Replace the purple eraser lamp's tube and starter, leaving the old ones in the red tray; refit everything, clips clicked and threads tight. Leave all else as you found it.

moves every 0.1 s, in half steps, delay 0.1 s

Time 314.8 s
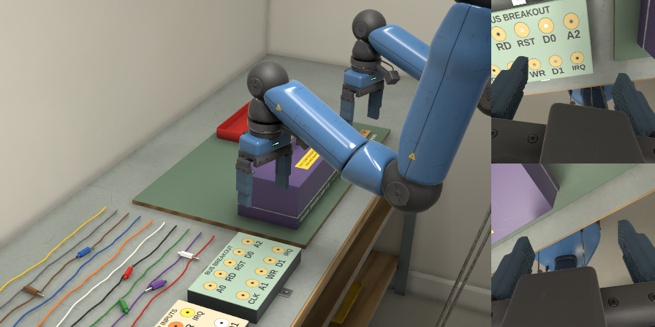C526 R572678668500600500569500572094e633639620 L514678578500600500569500572094e573644530

hold
R500486500503500503500
R498468501505500506500
R498456501507500508500
R498456501507500508500
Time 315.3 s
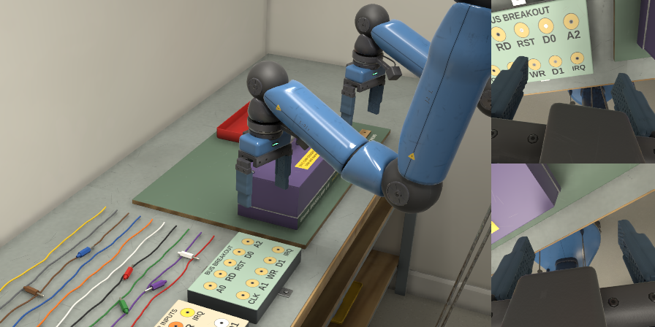C526 R571674668497600503569500572094e633639619 L514678578500600500569500572094e573644530

R498468501504500507500
R500486500
R500498500500500500500
hold
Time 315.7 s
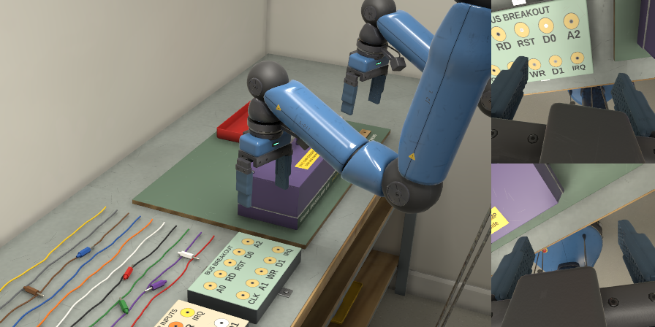C526 R571668668493600505569501572094e634639619 L514678578500600500569500572094e573644530

hold
B500498503
B500492511
B500484521
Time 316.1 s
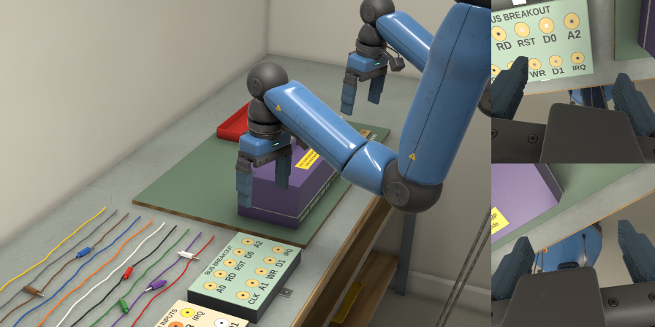C526 R570668668493600505569501573094e633639619 L514678578500600500569500573094e573644530

B501476532
B501469542
B501463550
L503498503 B502457558
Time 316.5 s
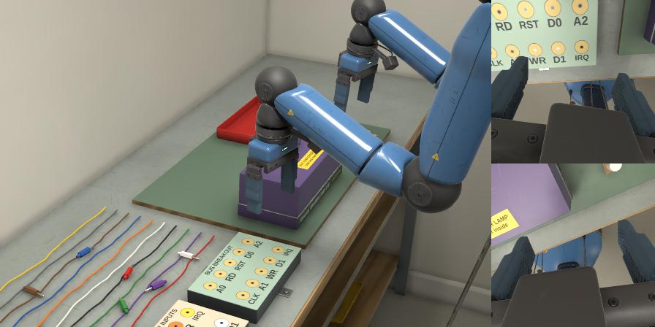C526 R565668669493600504560501580094e633639626 L519678572500600500560500580094e582644531

B503452565
B504449570
B504447574
B504445576
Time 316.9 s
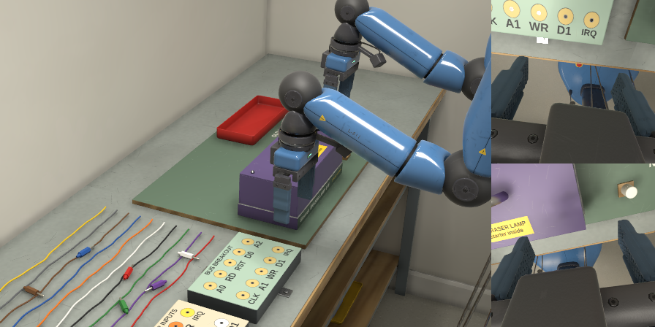C526 R555668668492600503543501590094e630639640 L529678564500600500543500590094e598644537

B504444577
B504444577
B504445575
B503448571
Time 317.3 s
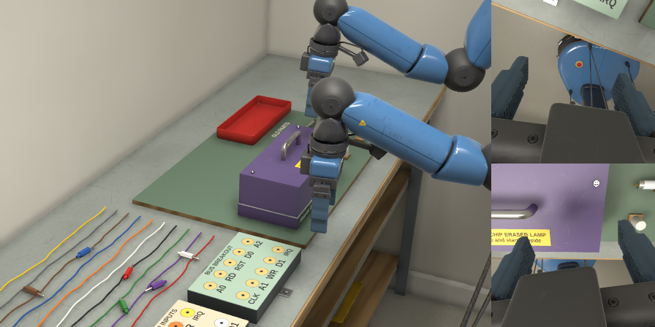C526 R543668665491600501520501598094e623639655 L543678558500600500520500598094e616644548

B503452566
B502457559
B502463552
B501469544
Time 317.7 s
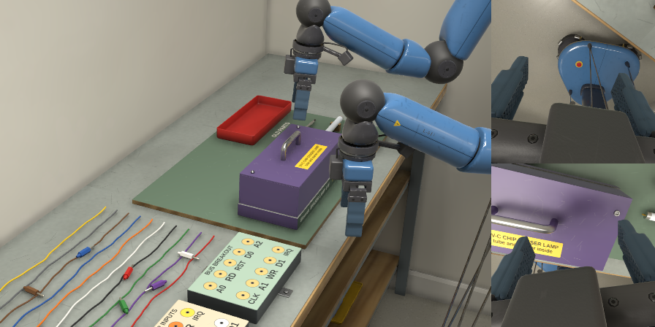C526 R534668661492600499500501600094e614639667 L555678556500600500500500600094e630644561

B501475534
B500482524
B500490514
hold
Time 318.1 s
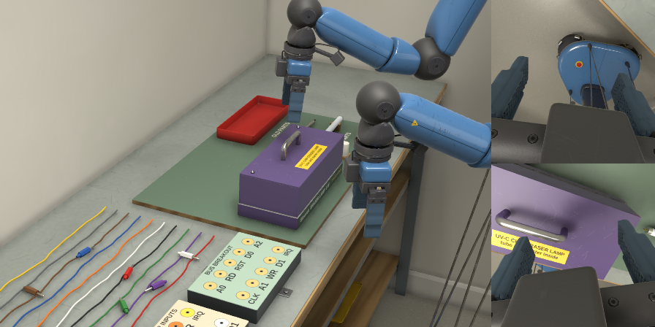C526 R530669658492600498491501600094e608639672 L561678556500600500491500600094e636644568

R502498496
hold
hold
hold
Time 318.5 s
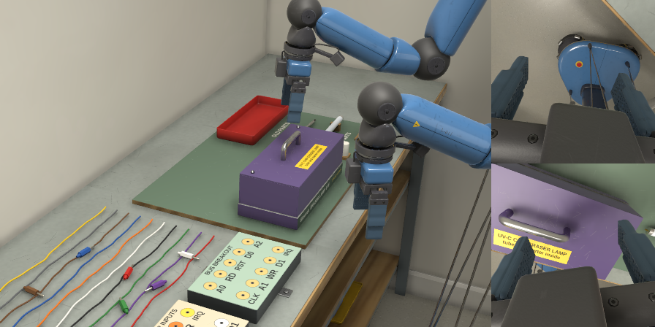C526 R530668657492600498490501600094e608639672 L561678555500600500490500600094e636644569

hold
R503508521500492500460 L494492521503504503461
R507516539502482499460 L487484540505508506500
R511524562503472497460 L479476564511514509500
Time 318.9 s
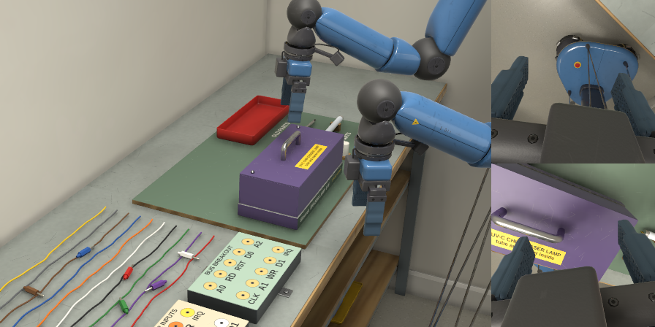C526 R530670660492600498486501599094e608639673 L560677558498600501493498600094e636644569

R514532580503464497500 L473468585513516512500
R515536590503460497500 L471464594516518512500
R516536592504460499500 L472464596519518510500
R516536592504460499466 L472464596521518506500
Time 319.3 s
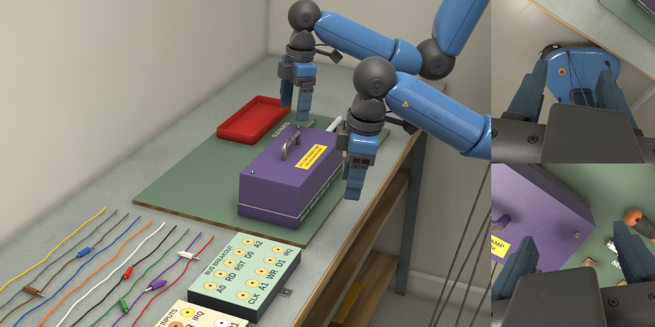C526 R533677678494600498459500591077e612641678 L554670577491599513506488599055e634644571

R516536592503460497500 L472464596522518504500
R515536590503458497500 L474464595521518503500
R515536590504458499500 L474464595521518500500
R516536592503458497500 L474462595521520497500
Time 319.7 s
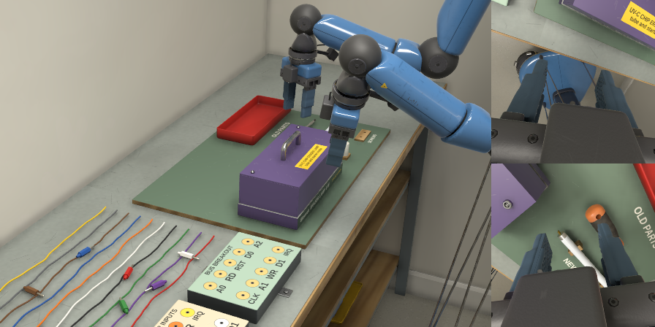C526 R537685698497600498433499574050e616642684 L548662598491595529520473594055e626642574

R516536592503460497500 L475462596520520496500
R513534587503460497500 L475462596519520494500
R512534580503462497500 L477464595518522493500
R510532555503470497500 L477464592516522491500
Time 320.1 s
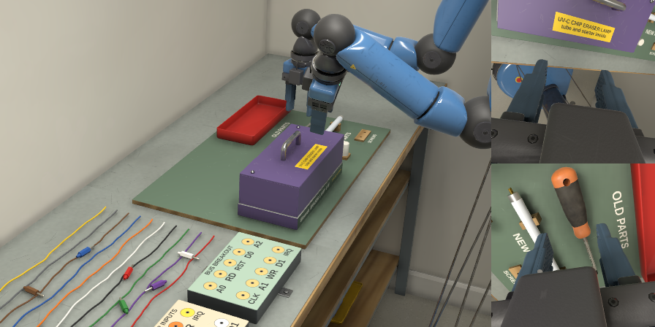C526 R540693718499600499413500550050e615641689 L543654620501590543533459585055e614637579

R505530527502480499500 L478462591515524490500
R501516510500490500500 L480462589512526489500
R500504500 L480462589512526489500
L478462591515524492500
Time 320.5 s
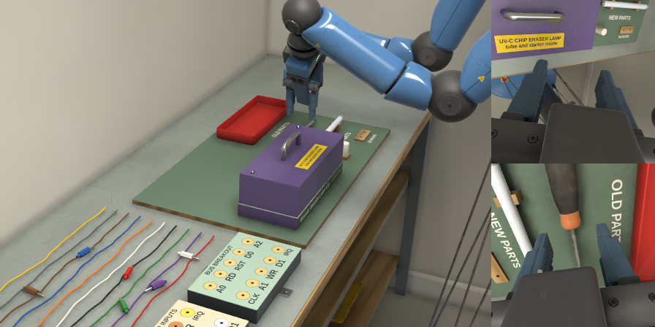C526 R541698724500600499408500538050e614641692 L538646640517585550544448573055e600628587

L477462592516522497500
L475462590517518501500
L476464585518514503500
L483472565517510504500
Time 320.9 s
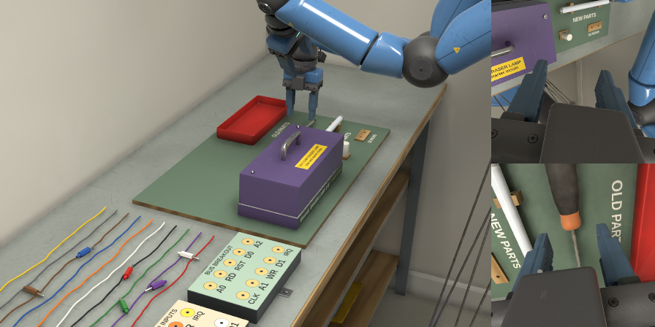C526 R541699724500600499408500538050e614641692 L533638661528578556554439558055e589615597

L488480545511508504500
L494490521507504502500
hold
hold
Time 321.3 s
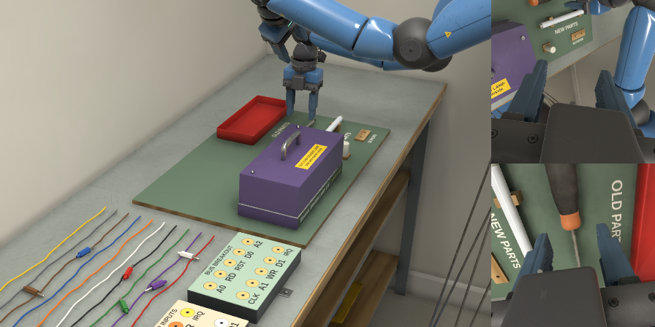C526 R541699724500600499408500538050e614641692 L531634669530574561557435550055e584608602

hold
hold
hold
R503518500501502502500
R504536499503504500500
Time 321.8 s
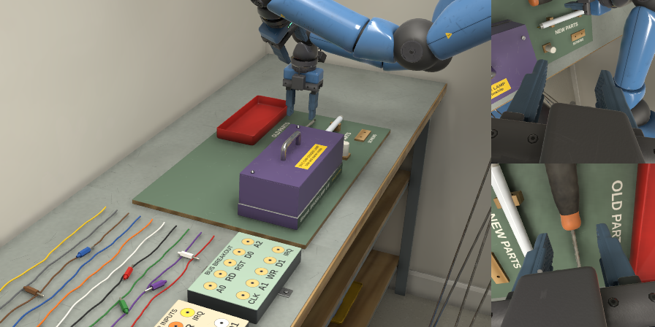C526 R541698724500600499408500538050e614641692 L531634669530574561557435550055e585608602

R503544497502504499500
R502542499
R502538499
R500530500
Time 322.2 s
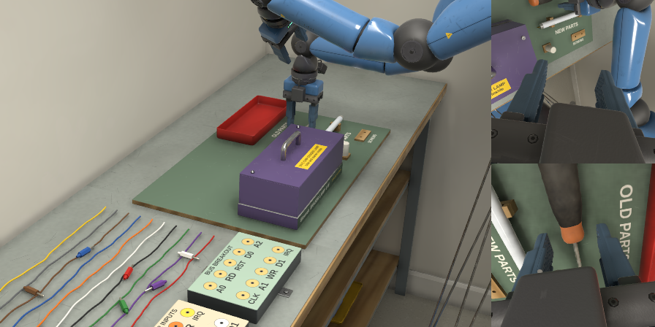C526 R542708724500600500409500541050e614641691 L531634669530574561557435550055e585608602

R500516500
hold
R502500499
hold
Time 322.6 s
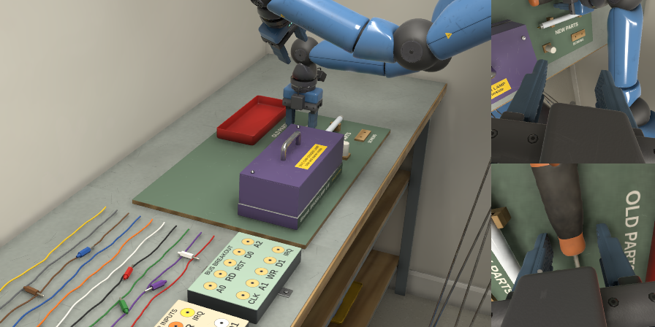C526 R542712724500600500409500541050e614641691 L531634669530574561557435550055e585608602

R500500500500502500500
hold
R501498502500500500460
R503498500500500500460
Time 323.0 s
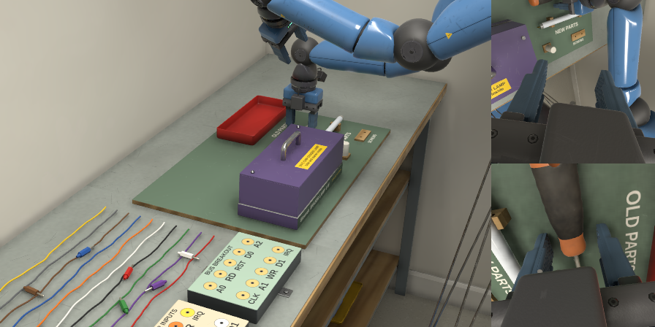C526 R542712723500600500409500541050e614641691 L531634669530574561557435550055e585608602

R502500499500500500460
R500500500500500500460
R500498500500500500470
hold
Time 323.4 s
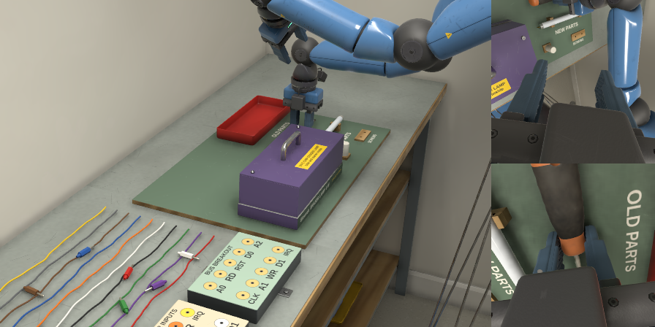C526 R542712724500600500409500541027e614641691 L531634669530574561557435550055e585608602

R500488500
R500468500500500503500
R499442493492502509500
R499418480479504521500
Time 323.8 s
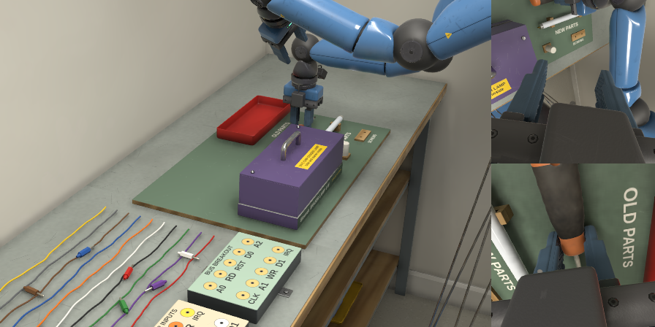C526 R542709724499600500409499541026e615641691 L530634669530574561557435550055e585608602

R499406466471508531500
R502404448468508533500
R505406432467508532500
R505408427465508533500
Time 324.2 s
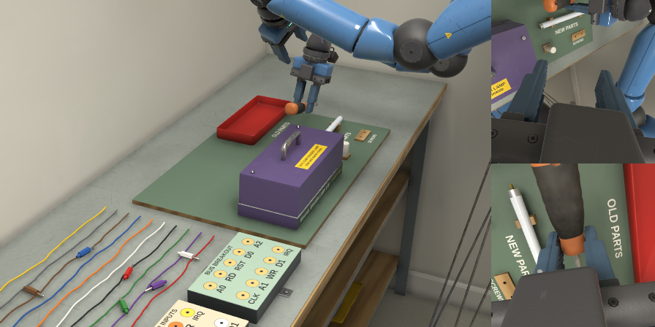C526 R541689716479596482412489547026e624644689 L531634669530574561557435550055e585608602

R502410424465506533500
R500412421464506532500
R491418420464506532500
R480428422467506529500
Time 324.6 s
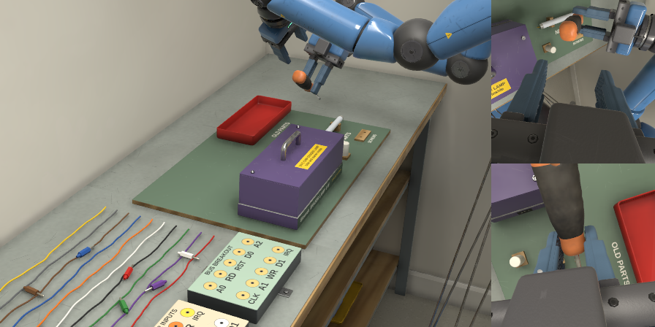C526 R542669699455580461419481555026e634646684 L531634669530574561557435550055e585608602

R475444432475504520500
R479462449
R486478469497500503500
R494492487
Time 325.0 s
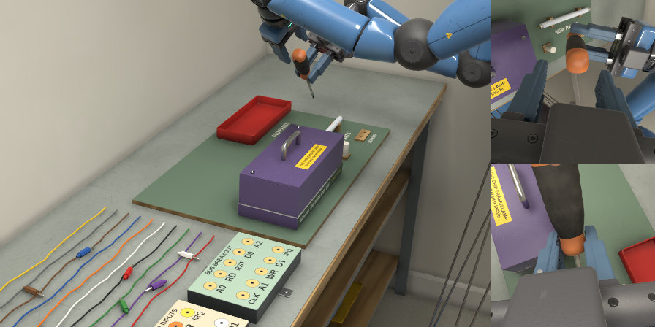C526 R538656685443565450423480561026e638646681 L531634669530574561557435550055e585608602

hold
hold
hold
R500498500
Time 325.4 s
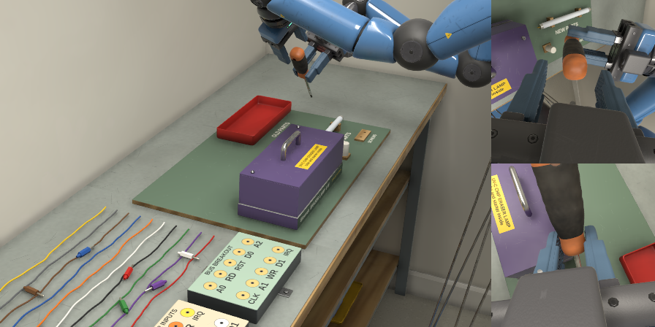C526 R537656683443565450424480561026e638646681 L531634669530574561557435550055e585608602

L501502502
L506510510494500502500
L513522521491498505500
L516532531494498505500
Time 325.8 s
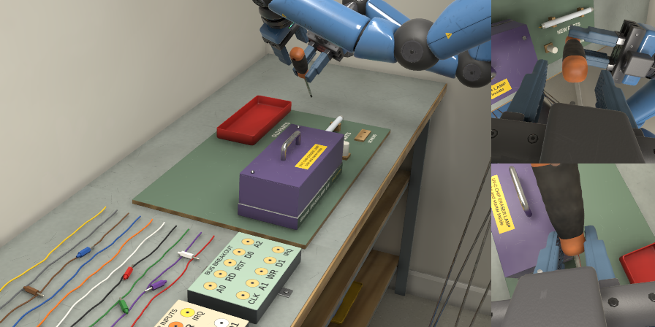C526 R537655683443565450424480561026e638646681 L531636671529576559558437552055e585608603

L517540535
L518544532498500501500
L515544529
L512536526
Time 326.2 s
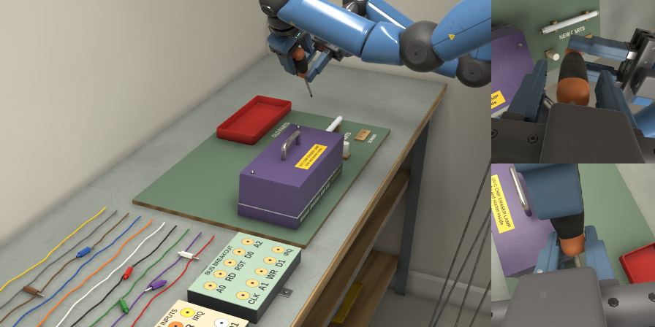C526 R537655683443565450424480561026e638646681 L535645678527578557559440554055e589611606

L511528522
L506514513
hold
L500498500
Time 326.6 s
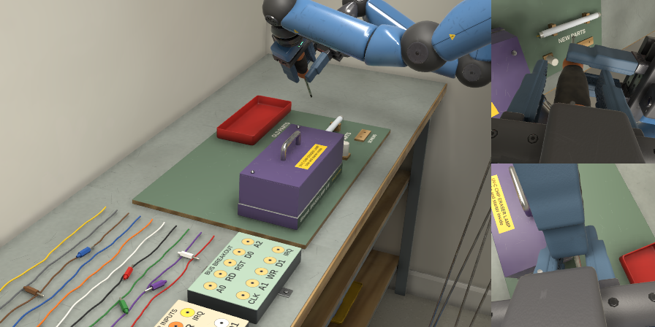C526 R537655683443565450424480561026e638646681 L537650682527577557559440554055e590611608

hold
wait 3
L500498497
hold
hold
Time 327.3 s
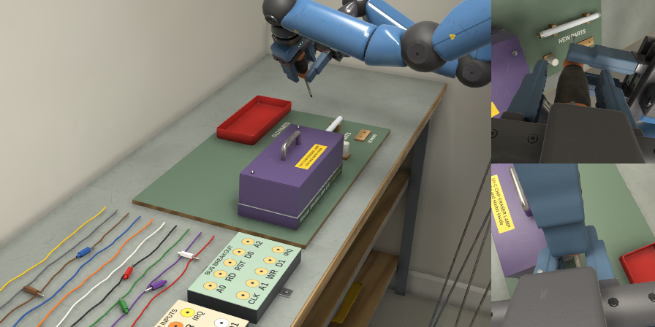C526 R537655683443565450424480561026e638646681 L537650682527577557559440554055e590611608

hold
L501500502500500500460
L501500502500500500460
L500498500500500500460
hold
L502500499
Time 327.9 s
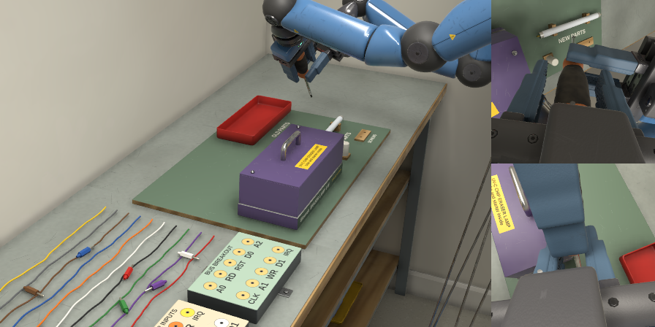C526 R537655683443565450424480561026e638646681 L537650682527577557559440554055e590611608

L502500499500500500460
L500500500500500500469
hold
hold
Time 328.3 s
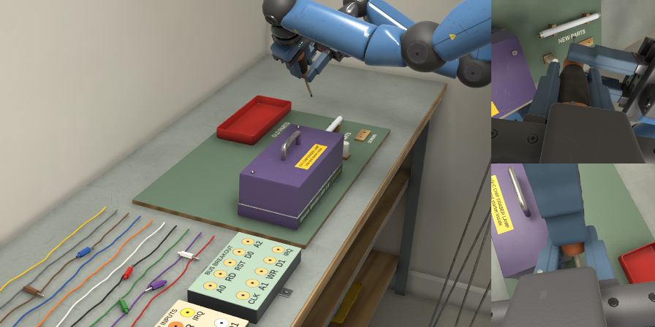C526 R537655683442565451424479562026e639646681 L537650682527577557558440554030e590611608

hold
hold
hold
R502500499499498498524
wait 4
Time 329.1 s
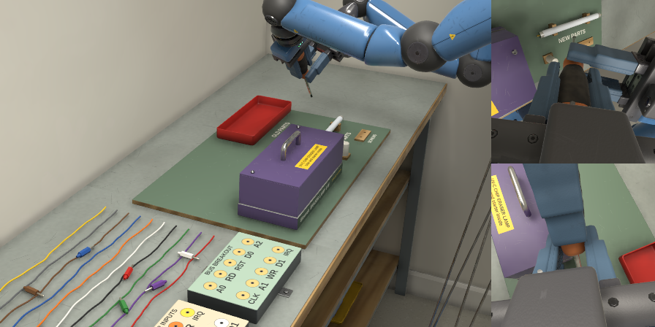C526 R537656683442565450424479562035e638646681 L537650682527577557558440555030e590611608

hold
R508492506
R520478517 L502498499
R530468525 L502498499501510507500
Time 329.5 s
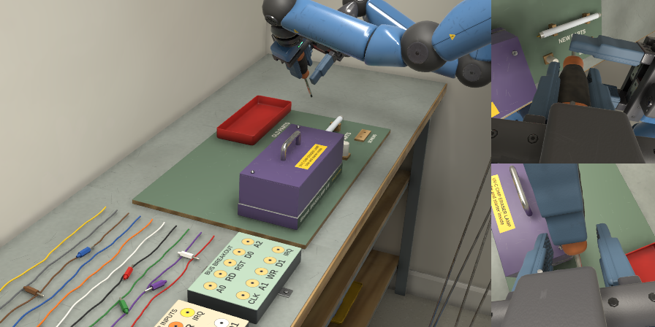C526 R537655684443565450423480561050e638646681 L537650682527577557559440554030e590611608

R535462531503498497500 L502500499501526523500
R532482531506496492500 L502500499502546536500
R520518523510492484500 L502500496501562547500
R507556518513488478500 L499500496501572552500
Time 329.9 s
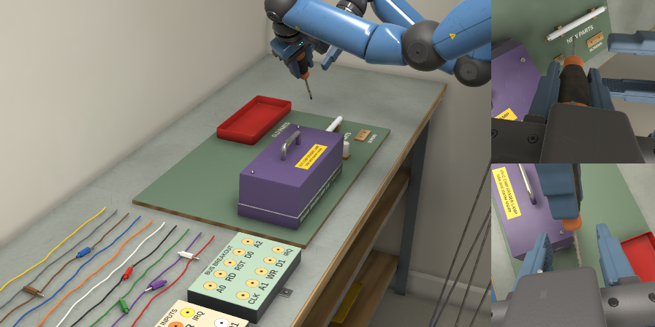C526 R544649690445567450422481560050e637646682 L537650681525581553577450540030e590611609

R501588520517486474500 L499502496501578550500
R500602521520484472500 L499500496500582548500
R501604520521484469500 L500500494497582545500
R502588517519486473500 L500498494496582541500
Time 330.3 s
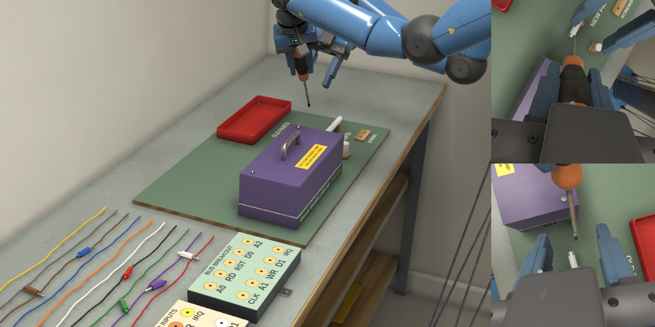C526 R545666694465582455413490549050e632645685 L537651680519590540598485486030e591609613

R502564514513490481500 L500498494496584538500
R502536509508494488500 L500498494495586536500
R503514503 L500498494492588533500
L500498494490588528500
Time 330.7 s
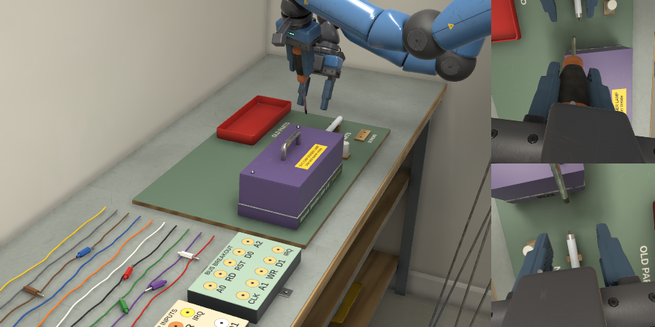C526 R545682697482590461409500541050e627644686 L537651679512596526570510429030e593607616

L502498496487590525500
L500498494487590522500
L500498494486590517500
R500498500 L499496496488580513500
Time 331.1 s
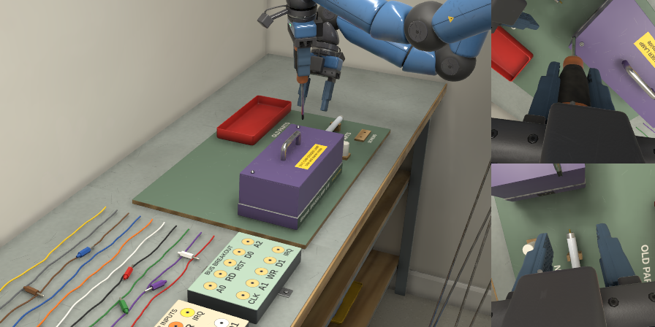C526 R546682697483591462409500541050e627644686 L537651678506599510506510401030e594605621

L500496497489564509500
L500500497492540507500
L500500497497516503500
L502498499500504500500
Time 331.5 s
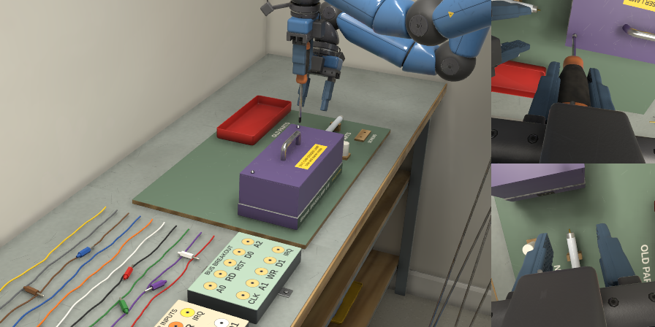C526 R546682697483591462409500541050e627644686 L536650677500600500458500409030e595603624

hold
hold
L500500500
hold
L500502500
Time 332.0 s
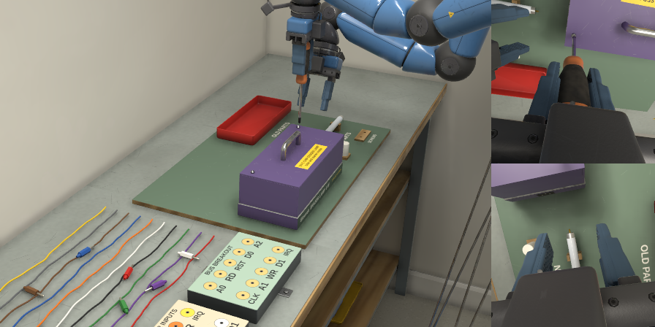C526 R546682697482591462409500541050e627644686 L536650677500600500457500410030e595603624

L498504501500500503500
L498506501
L501506502
L502506499
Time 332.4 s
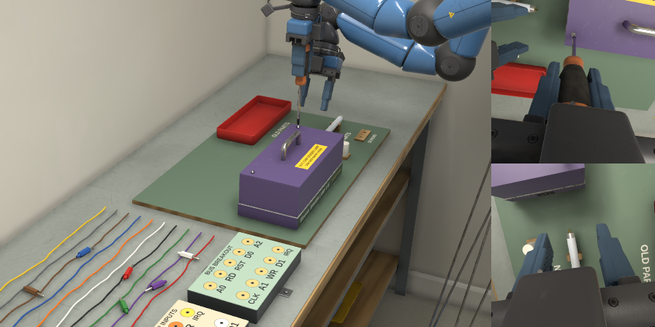C526 R546682697482591462409500541050e627644686 L536651677499600500457500410030e595603624

L502508499
L500506500
L500506500
L500506500
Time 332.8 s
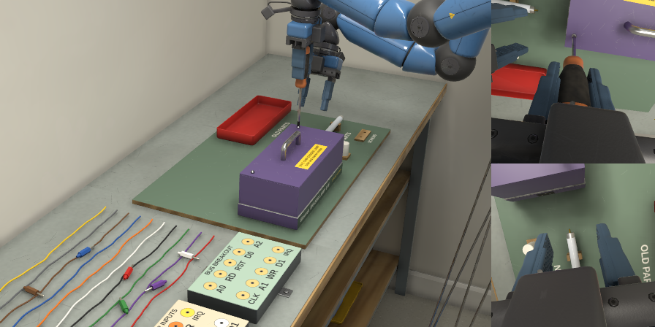C526 R546682697482591462409500541050e627644686 L536653678499600500457500410030e595604624

L500506500500498500500
L500508500500484500500
L500508500500466500500
L500508500500444500500
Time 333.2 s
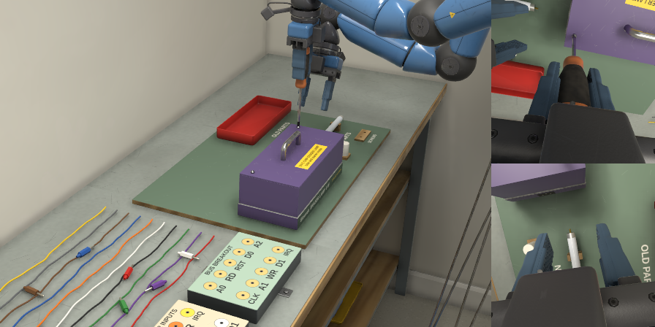C526 R546682697482591462409500541050e627644686 L536653677499600500465500406030e595603624

L500508500500428500500
R498500501 L500508500500422500500
L500508500500422500500
L500508500500422500500
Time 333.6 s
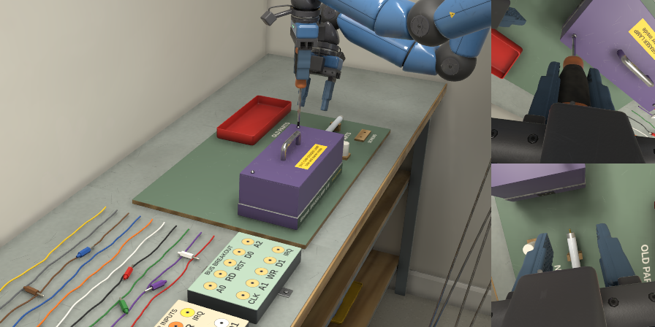C526 R546682697482591462409500541050e627644686 L536653677499600500518500402030e595603624

L500508500500422500500
L500508500500420500500
L502508499500420500500
L502508499500422500500
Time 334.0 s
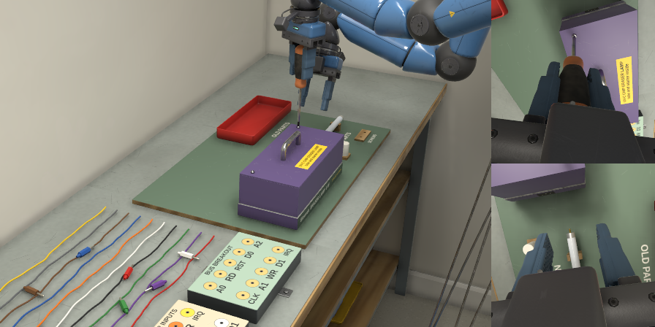C526 R546682697482591462409500541050e627644686 L536653677499600499570500429030e595603624

L500508500500422500500
L500508500500420500500
L500508500500426500500
L500508500500454500500
